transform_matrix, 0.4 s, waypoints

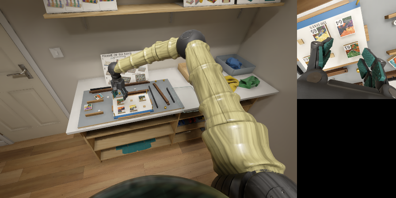R 871 -134 983, 0 0 -100, 70 71 0, 73. Base. Head -24 44. Camera 126 -34 1651, 65 -29 -70, -41 -91 0
matrix: -0.714 0.700 0.001 0.871 0.700 0.714 -0.005 -0.134 -0.004 -0.002 -1.000 0.983; gripper: 0.073
base: 0.000 0.000 0.000
head: -0.418 0.771

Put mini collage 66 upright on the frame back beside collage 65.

matrix: -0.366 0.930 0.002 0.864 0.930 0.366 0.000 0.011 0.000 0.001 -1.000 0.962
head: -0.416 0.771
